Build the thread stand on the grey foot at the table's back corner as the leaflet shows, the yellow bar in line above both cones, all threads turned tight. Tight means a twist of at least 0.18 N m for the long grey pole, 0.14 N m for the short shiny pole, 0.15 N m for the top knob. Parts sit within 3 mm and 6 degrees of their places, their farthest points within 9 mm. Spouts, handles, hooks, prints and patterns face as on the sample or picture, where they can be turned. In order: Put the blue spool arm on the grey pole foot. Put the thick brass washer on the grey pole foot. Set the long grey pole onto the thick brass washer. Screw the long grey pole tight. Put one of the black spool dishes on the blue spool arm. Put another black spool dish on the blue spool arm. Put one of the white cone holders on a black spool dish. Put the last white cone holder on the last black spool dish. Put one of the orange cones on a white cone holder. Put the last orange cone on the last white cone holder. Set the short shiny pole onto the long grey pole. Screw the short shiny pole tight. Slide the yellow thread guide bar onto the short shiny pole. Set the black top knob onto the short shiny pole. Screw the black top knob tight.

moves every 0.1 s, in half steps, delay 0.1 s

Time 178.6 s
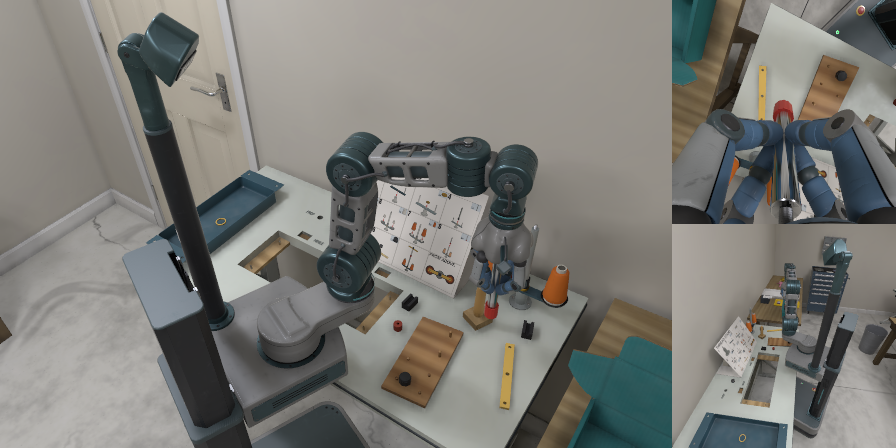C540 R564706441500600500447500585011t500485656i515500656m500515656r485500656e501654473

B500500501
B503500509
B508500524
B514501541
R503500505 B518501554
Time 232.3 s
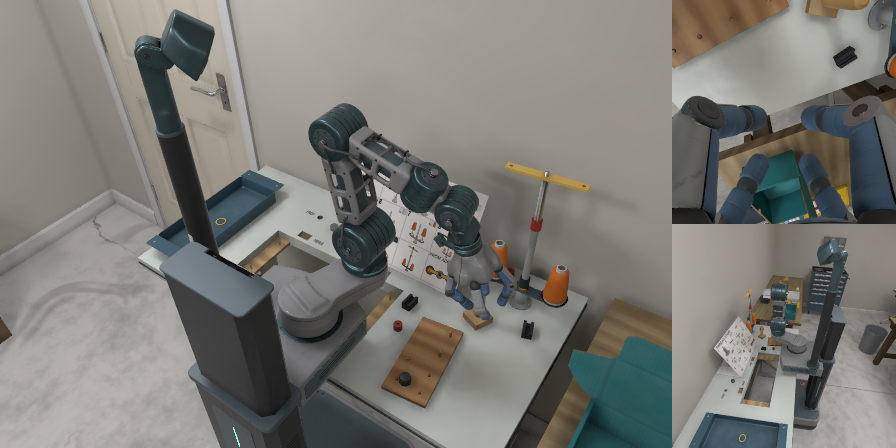C540 R563743458527596493591472469050t500466658i535500657m500535657r466500657e493655504

R427564478514554511500e523490497
R417562487514548513500
R411560487511542515500
R411558487511540517500e506502481
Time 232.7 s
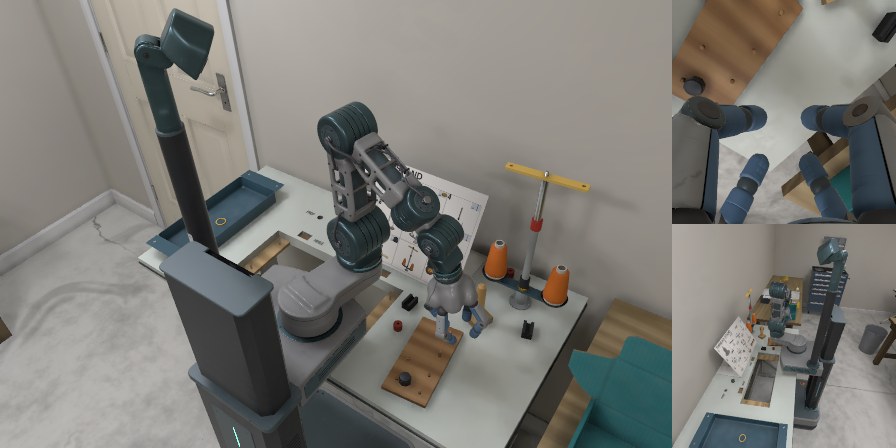C540 R550755455518598495576482437050t500466658i535500657m500535657r466500657e497653503

R410556489510538519500e502504472
R412556492506536518500e503508466
R429556489505530515500e505510466
R446556493504524511500e510512461
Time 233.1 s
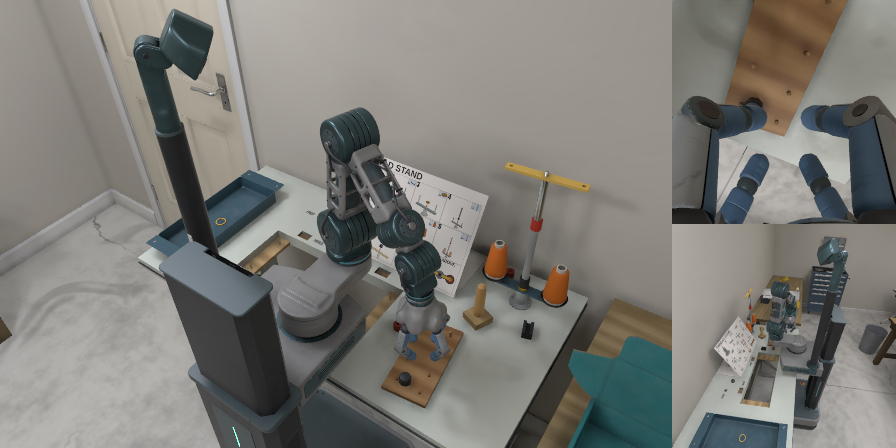C540 R528769452504600499554497416050t500466658i535500657m500535657r466500657e498655496

R468552497501514506500
R486546499499506504500
R498528500
R500510500
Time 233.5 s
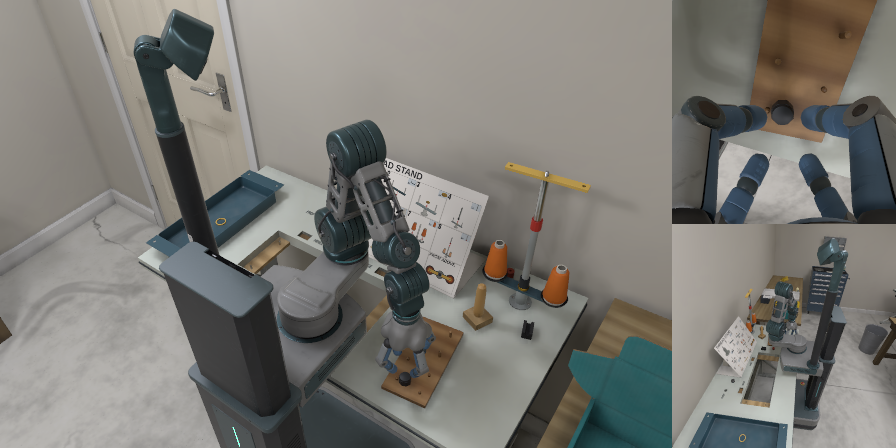C540 R522780451500600500546500411050t500466658i535500657m500535657r466500657e501657489

R500500500
hold
hold
R500516500t500503499i495500499m500495499r504500499
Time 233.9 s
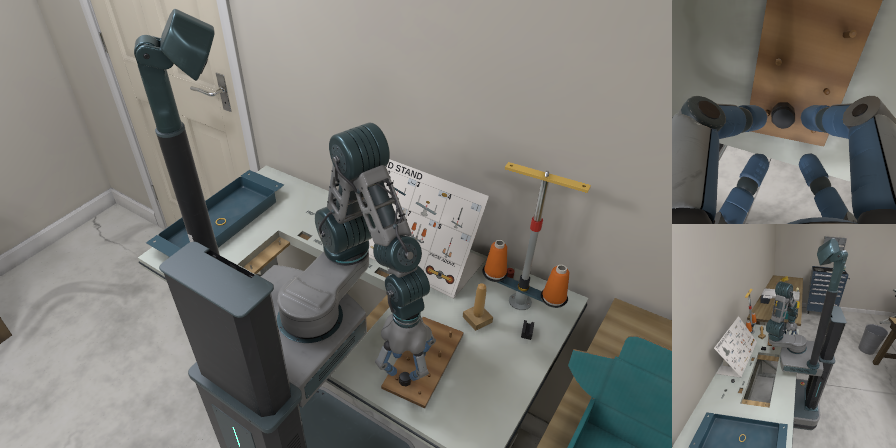C540 R522780451500600500546500411050t500466658i535500657m500535657r466500657e502657489

R500534502t500512495i482500493m500481493r518500493
R500548502t500505499i492500498m500492498r508500498
R500550502t500513495i481500492m500481492r519500492
R500544502t500495503i508500504m500509504r492500504
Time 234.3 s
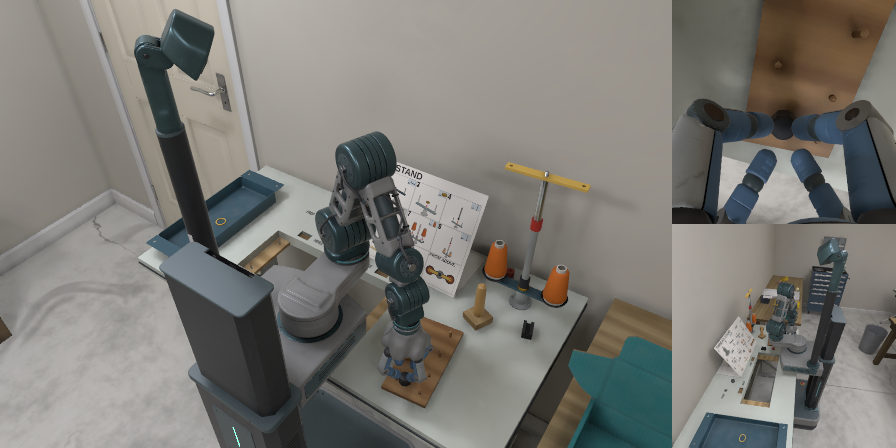C540 R522789452500600500546500411027t500475655i521500653m500521653r478500653e506660481

R500534500
R500518500m500513505
R500506500
hold
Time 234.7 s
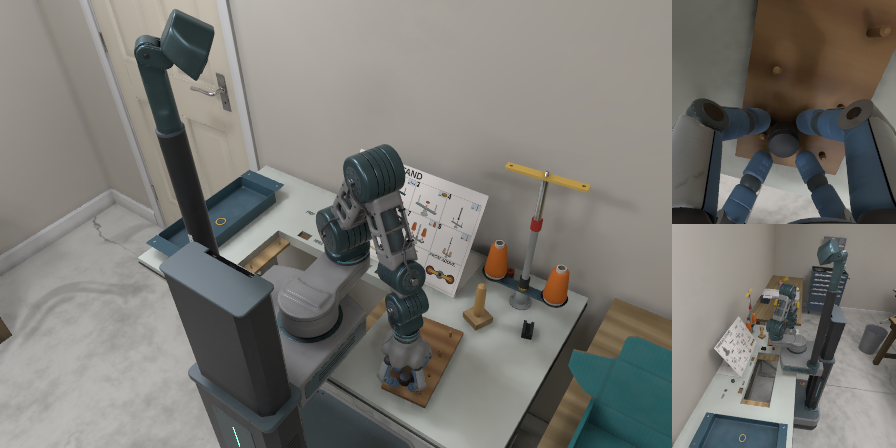C540 R522794452500600500546500411042t500469657i530500657m500530657r470500657e508662478

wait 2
Rt500512500i488500500m500488500r512500500
hold
Rt500511500i489500500m500488500r512500500
Rt500508496i488500494m500488494r512500494
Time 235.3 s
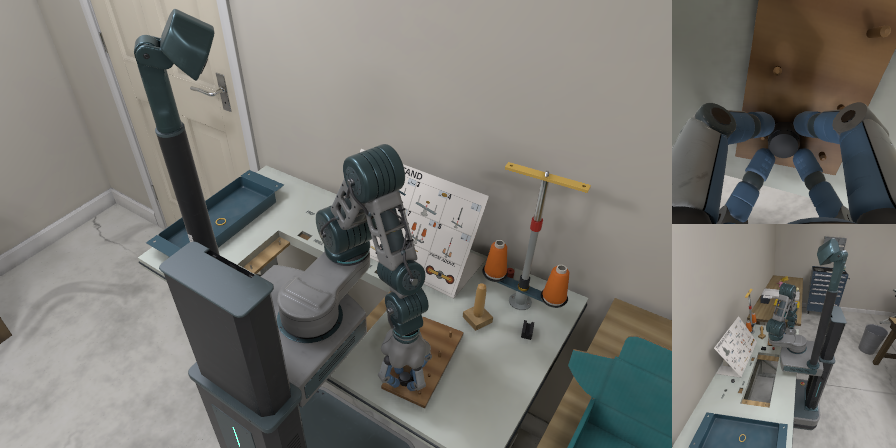C540 R522794452500600500546500411025t500478658i522500658m500523658r478500658e508662478

Rt500518489i472500483m500472483r528500483
Rt500526483i461500472m500461472r539500472
Rt500526483i461500471m500460471r539500471
Rt500527482i459500468m500458468r541500468
